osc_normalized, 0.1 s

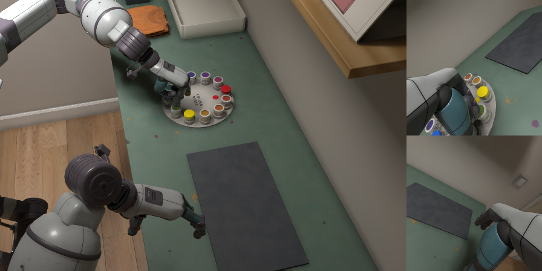R 679 -307 227, 0 0 -100, 100 0 0, 119, tips 21 -14 152, 30 130 154, 6 130 155. L 705 270 64, 3 0 -100, -100 8 -3, 0, tips 30 -54 100, 26 -58 153, 8 -54 93. Base. Camera 732 -805 1088, 4 67 -74, 100 -6 0

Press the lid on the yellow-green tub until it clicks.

[0.000, 0.000, 0.000, 0.000, 0.000, 0.000, -1.00, 0.000, 0.000, 0.000, 0.000, 0.000, 0.000, 0.000, 0.000, 0.000, 0.001, -0.003, 0.044, 0.000, 0.000, 0.000, 1.00, 0.000, 0.000, 0.000, 0.000, 0.000, 0.000, 0.000, 0.000, 0.000, 0.000, 0.000, 0.000]
